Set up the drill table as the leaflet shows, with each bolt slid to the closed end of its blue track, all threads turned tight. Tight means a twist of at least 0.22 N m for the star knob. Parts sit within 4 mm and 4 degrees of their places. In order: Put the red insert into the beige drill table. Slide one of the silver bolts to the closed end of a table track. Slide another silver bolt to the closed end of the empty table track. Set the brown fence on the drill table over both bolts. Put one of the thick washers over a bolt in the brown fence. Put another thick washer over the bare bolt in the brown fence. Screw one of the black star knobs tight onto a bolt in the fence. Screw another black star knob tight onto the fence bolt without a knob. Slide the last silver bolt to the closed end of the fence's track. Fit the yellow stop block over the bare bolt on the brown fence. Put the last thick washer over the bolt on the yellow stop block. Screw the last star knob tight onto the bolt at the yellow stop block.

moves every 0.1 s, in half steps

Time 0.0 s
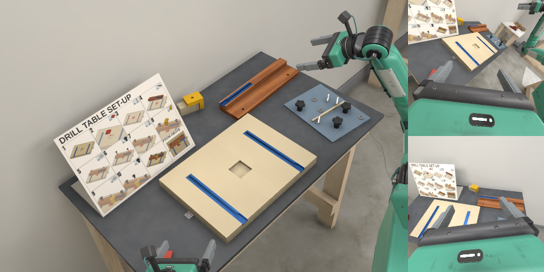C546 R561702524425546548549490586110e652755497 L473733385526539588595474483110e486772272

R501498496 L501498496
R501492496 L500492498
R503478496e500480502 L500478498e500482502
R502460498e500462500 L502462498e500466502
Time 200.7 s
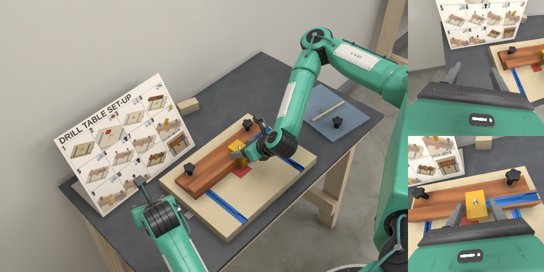C546 R510774498447565554573501569063e578713548 L442751428471567568592501538070e506755322

R521454522498500498483
R536458538497500495500
R555472558495498495500e584470546
R572482579493498493500
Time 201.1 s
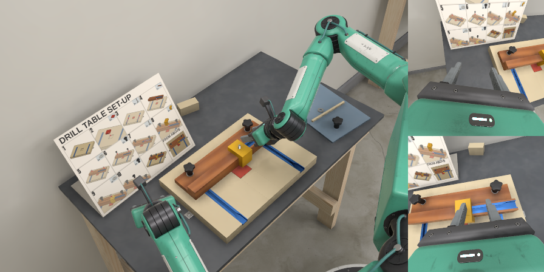C546 R519767508449569552572501570046e590707556 L442751428471567568592501538070e506755322

R583490589491498490500
R590496592489498490500
R593500588489498490500e663490531
R597500585491498490500e667492518
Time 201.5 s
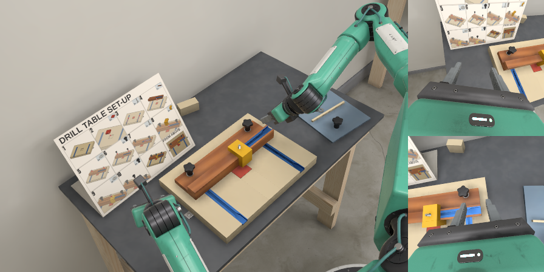C546 R537766528453576546571501571046e624704566 L442751428471567568592501538070e506755322

R602500580491498490500e670500502
R607502575490498488500e673506484
R612500569489498490500
R615500562491500490500
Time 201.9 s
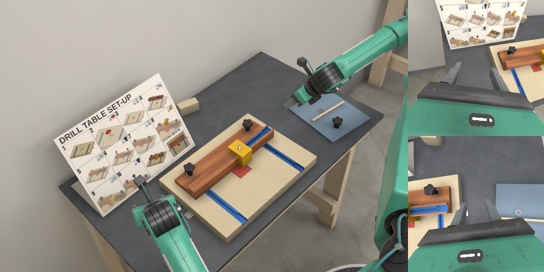C546 R561766544459582540570500572046e662705563 L442751428471567568592501538070e506755322

R616504556491500490500
R617508552489498490500e644514425
R615522550491498490500e627516420
R608542544491498490500e602510426
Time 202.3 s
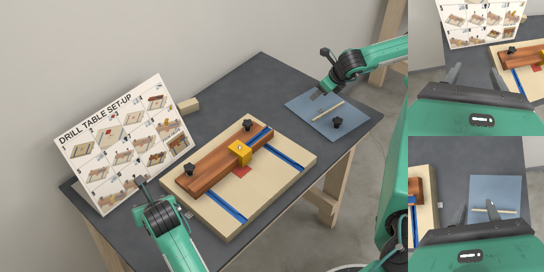C546 R585770556464587533569500573046e694708547 L443751428471567568592501538070e506755323

R580554534
R540558517497500495500
R513546504
hold
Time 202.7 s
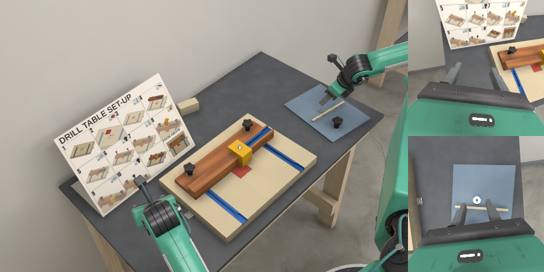C546 R593781560467589531568500573046e701707541 L442751428471567568592501538070e506755323

R503502496
hold
hold
hold
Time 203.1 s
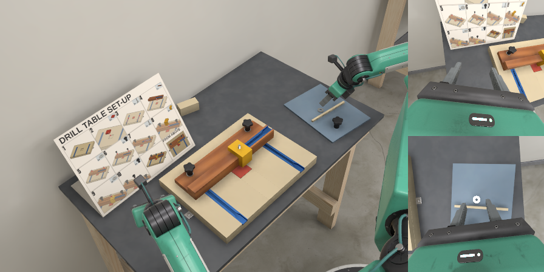C546 R593781560467589531568500573046e701707541 L442751428471567568592501538070e506755323

hold
R498498498
hold
R500496498
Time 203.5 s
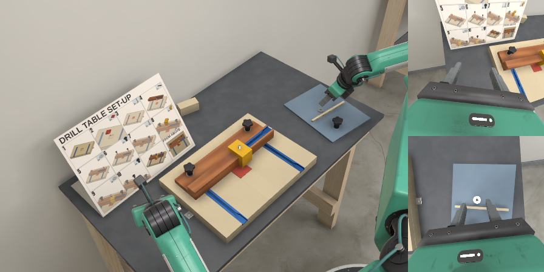C546 R593781560467589531569500573046e701707542 L442751428471567568592501538070e506755323

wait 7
R502498498
hold
hold
hold
hold
hold
hold
R493520505500498502488
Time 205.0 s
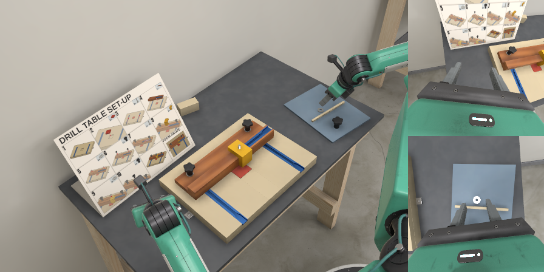C546 R593781560467589531569500573046e701707541 L442751428471567568592501538070e506755323

R486542512
R486546512500498500500
R488540510502498500500
R493534507
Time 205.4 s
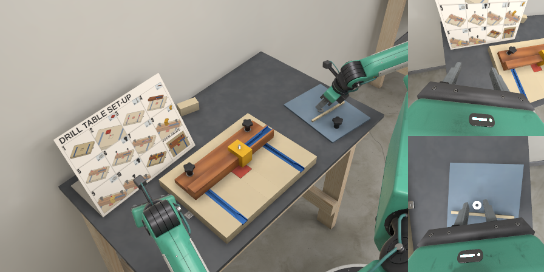C546 R590790563466589531567500574034e695706546 L442751428471567568592501538070e506755323

R496530501
R498518500
hold
hold
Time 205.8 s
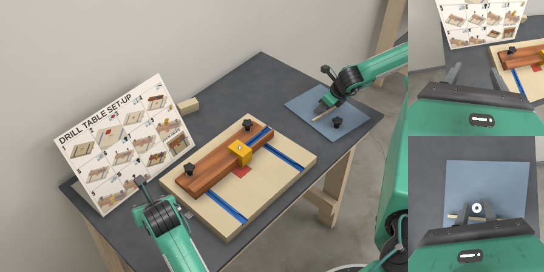C546 R589795563465588531567500574034e692706548 L442751428471567568592501538070e506755323

R502498498500500500466
hold
hold
hold
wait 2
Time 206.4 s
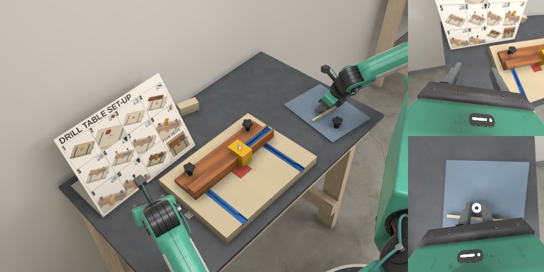C546 R589795563466589531567500574023e692706548 L442751428471567568592501538070e506755323

R497476493e509504495
R490452488e509508493
R477446480
R463454467
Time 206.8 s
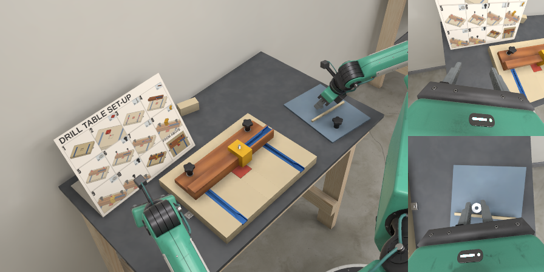C546 R587787561465589531567500574023e693707547 L443751428471567568592501538070e506755323

R445458454
R429460440
R416464429
R410470422
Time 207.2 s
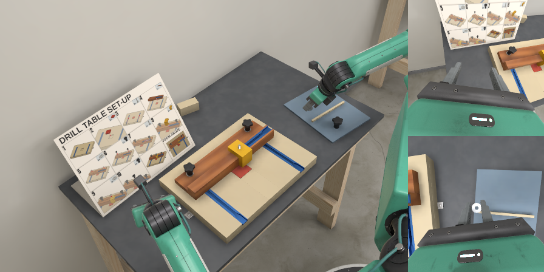C546 R572779549465589531567500574023e678707557 L442751428471567568592501538070e506755323

R406472419
R406474419
R406476419e337478532 Le500500500
R408476422e337476516
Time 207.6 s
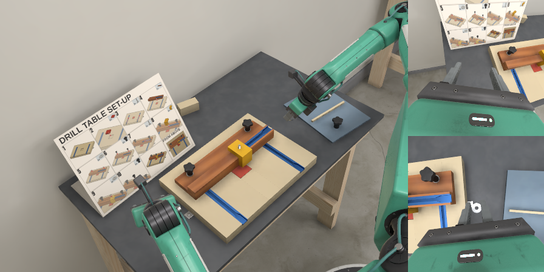C546 R552774532466589531567500574023e646703566 L442751428471567568592501538070e506755323

R406472421500500500500e341474504
R408476420e344480488
R406476419e348480477
R406478419
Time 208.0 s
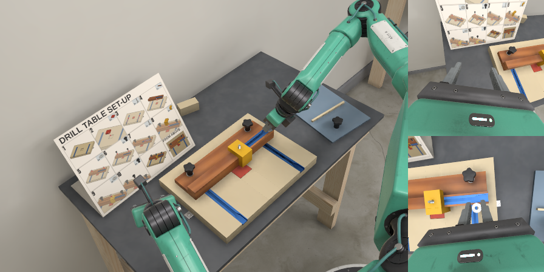C546 R532769515466589531568500574023e612698564 L442751428471567568592501538070e506755322

R408478422
R413482425
R433492442500502502500e410496459
R456502460e440498470
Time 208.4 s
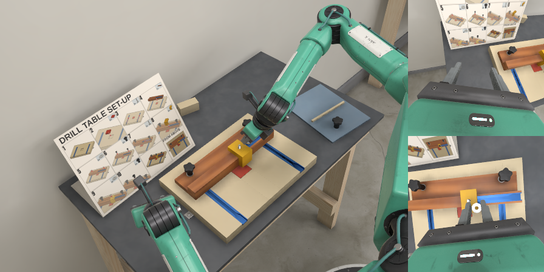C546 R514766499466589531568500573023e588697554 L442751428471567568592501538070e506755322

R479504482
hold
hold
hold
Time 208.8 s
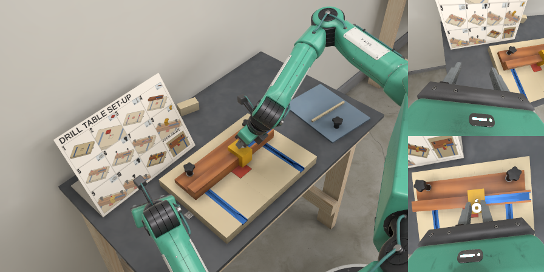C546 R511767497466589531568501573023e584697552 L442751428471567568592501538070e506755322

hold
hold
hold
R504498503
hold
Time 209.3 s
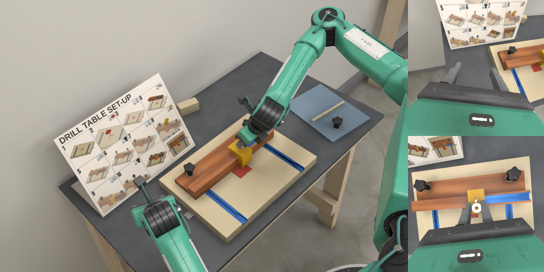C546 R511767497466589531568501573023e585697552 L442751428471567568592501538070e506755322

hold
hold
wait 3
R491500507
R483502515
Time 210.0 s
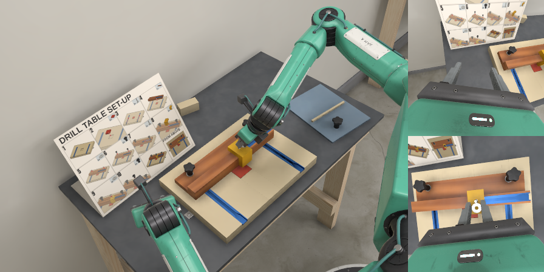C546 R510767498466589531568501573023e585697552 L442751428471567568592501538070e506755322

R486506514
R492508509
hold
R500500500
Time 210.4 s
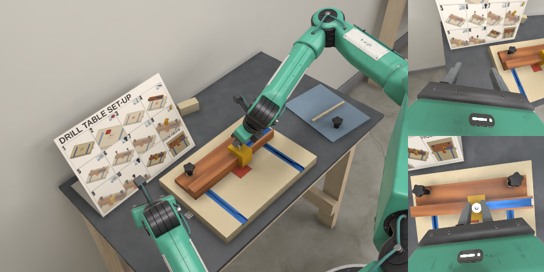C546 R508769500466589531568501573023e585698553 L442751428471567568592501538070e506756322

hold
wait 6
R502500498
R502504498
R502508500
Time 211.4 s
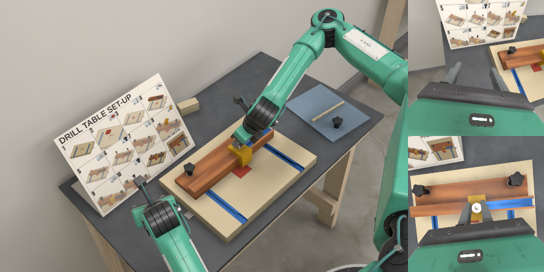C546 R507770500466589531568501573023e584698552 L442751428471567568592501538070e506755322

R502508500
R502508500
R502508498
R502508498
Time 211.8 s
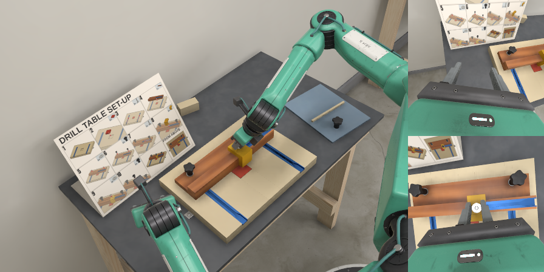C546 R508772500466589531568501573023e584700552 L442751428471567568592501538070e506755322

R502508498
R502506500
hold
hold
hold
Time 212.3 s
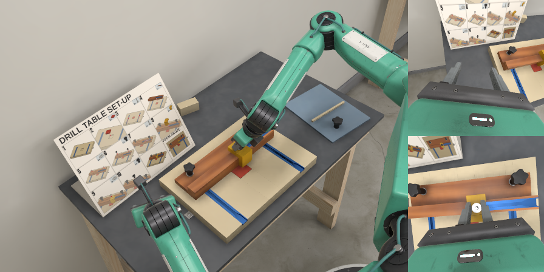C546 R508773500466589531568501573023e584701552 L442751428471567568592501538070e506755322

R502498498500500500510
hold
hold
hold
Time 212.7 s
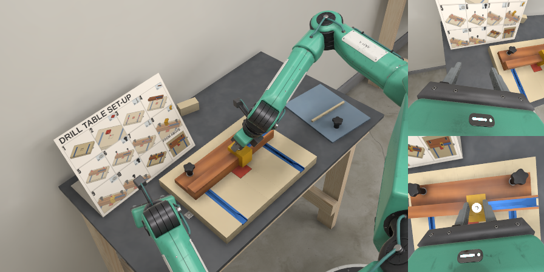C546 R508773500466589531568501573033e584701552 L442751428471567568592501538070e506755322

R508488501500494500500
R519472505500486498500
R542468515499474494523e551476525
R565478523498458489500e586478541
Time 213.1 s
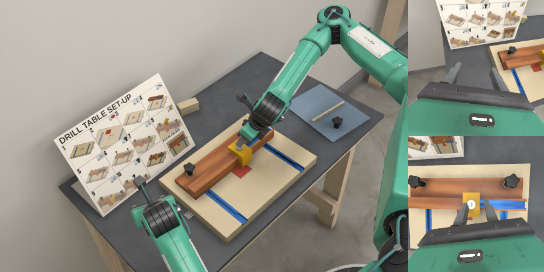C546 R513768502465590526557499582049e590698555 L442751428471567568592501538070e506755322

R588494533496442487500e616490544
R605506538497432483500
R617512542497424481500
R619514542499422482500
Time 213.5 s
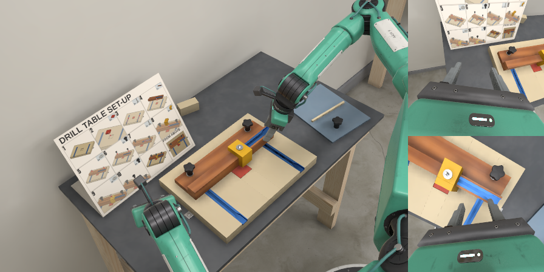C546 R536770511468594506509496600056e619697565 L442751428471567568592501538070e506755322

R620516544501422482500
R620516544503420482500
R620516544505422483500
R620516546509422483500
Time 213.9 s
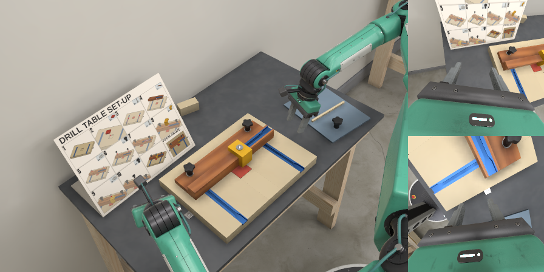C546 R561774521479598494452495588056e651702565 L442751428471567568592501538070e506755322

R622516549511420484500
R622516549513420484500
R620516548512422486500
R617516550514424486500e602526448
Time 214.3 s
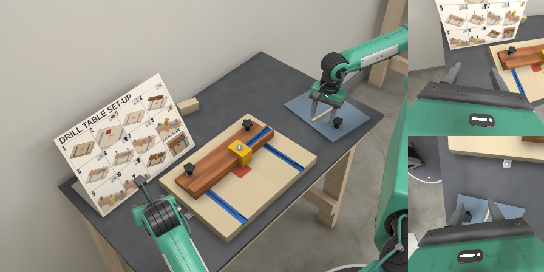C546 R587777532493600495412496547056e677707557 L442751428471567568592501538070e506755323

R604512546512432488500e587524450
R579508535510448491500
R551506523507466493500
R521502510
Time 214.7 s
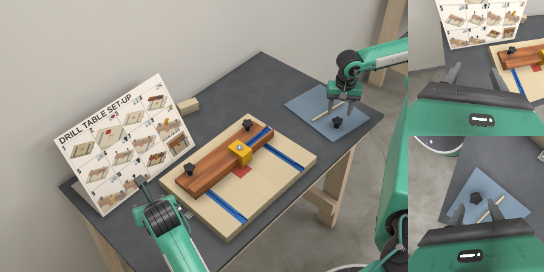C546 R601780539499600500401499515056e693711547 L443751428471567568592501538070e506755323

hold
R500498500
hold
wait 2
R501496496
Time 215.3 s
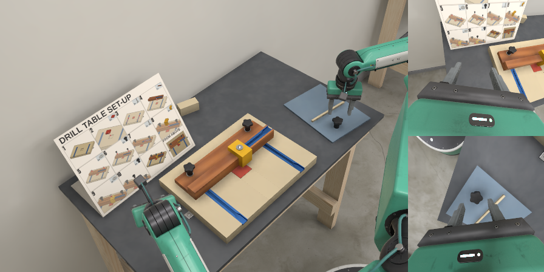C546 R601780539499600500401499515056e693711547 L442751428471567568592501538070e506755323

hold
hold
hold
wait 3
R502516500502498500494
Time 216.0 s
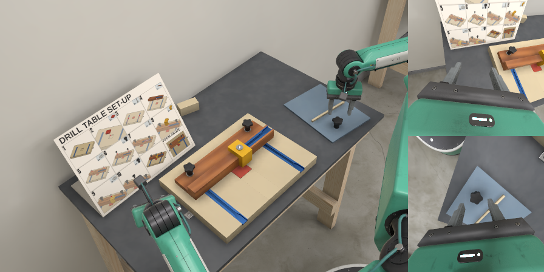C546 R601780539499600500401499515055e693711547 L442751428471567568592501538070e506755323

R502532502
R500536500
R500532498
R501528496500500500500
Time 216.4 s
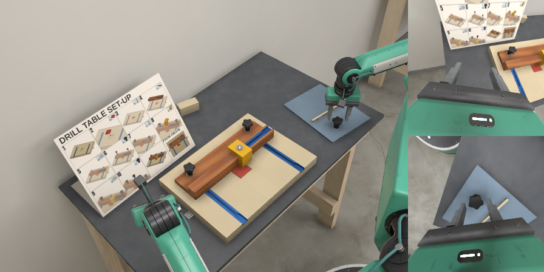C546 R601788539499600501401499514050e691709549 L442751428471567568592501538070e506755323

R503524496
R503514496
hold
hold
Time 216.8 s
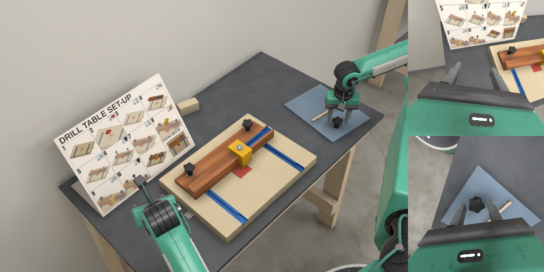C546 R601790539499600500401499514050e690709550 L442751428471567568592501538070e506755323

R500496498500500500460
R500496498500500500460
R500498498500500500460
R500498498500500500490
R500498498500500500490
R500498498500500500490
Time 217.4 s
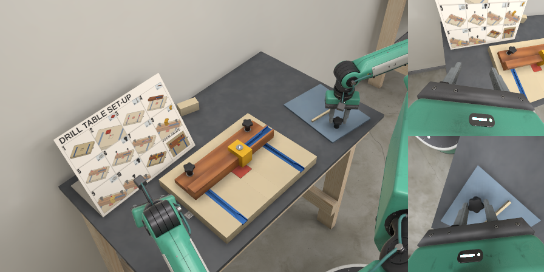C546 R601790539500600500401500514037e690709550 L442751428471567568592501538070e506755323

hold
hold
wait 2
R487480492500492500500
R470462485500482500500
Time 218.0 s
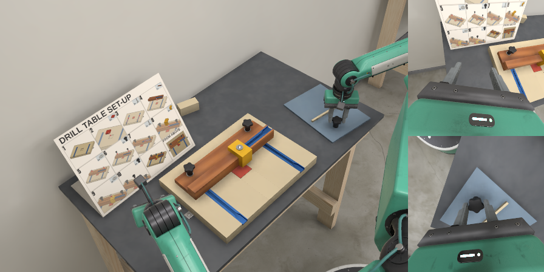C546 R599788538500600500401500510037e689709550 L443751428471567568592501538070e506755323

R445456475502468500500
R422460467502456500500
R404462458500446500500
R390462451500438500500
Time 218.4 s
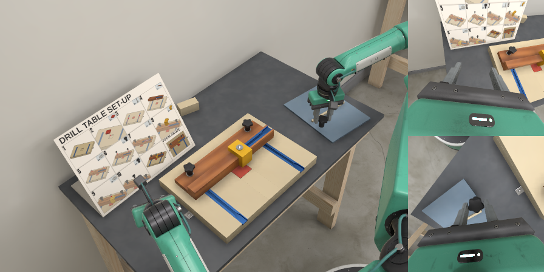C546 R581780531500600500403500476037e671706559 L442751428471567568592501538070e506755323

R383460448500434500500e344464545
R385462448500434500500e343456531
R385462448500434500500
R385462448500434500500
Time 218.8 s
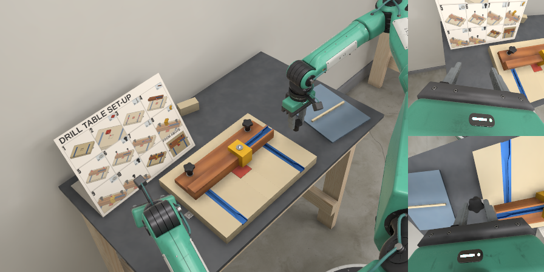C546 R556772520500600501426501433037e638698566 L442751428471567568592501538070e506755322

R385462448500434502500
R387464449500434502500
R385464448500434500500e369470472
R385464448500434500500e374472463
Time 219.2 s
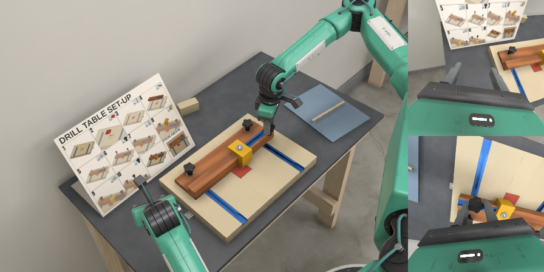C546 R531764509500600501467501406037e609692562 L442751428471567568592501538070e506755322

R385466448500434502500e382480456
R390470451500436502500e392490454
R417484464500450502500e417496460
R443498474500466502500
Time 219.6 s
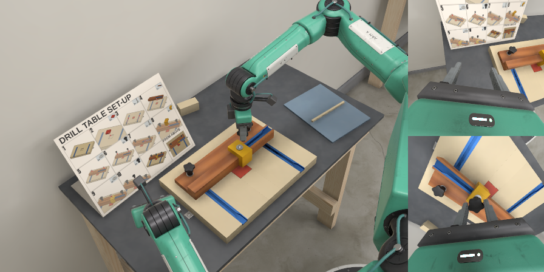C546 R510760499500600500508500400037e587688553 L442751428471567568592501538070e506755322

R474502488500482502500
R492500497
hold
hold
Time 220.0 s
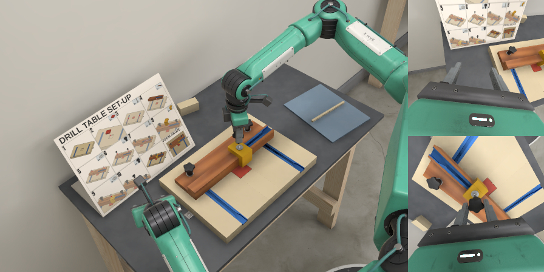C546 R508760498499600500513500401037e584689551 L442751428471567568592501538070e506755322

hold
hold
R504498503
hold
hold
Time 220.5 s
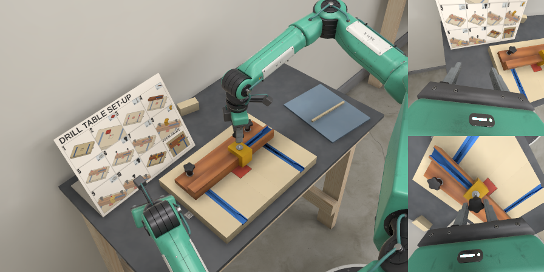C546 R508760498499600500513500401037e584689551 L442751428471567568592501538070e506755322

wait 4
R504510501
R508522501
R508522501
R504514501
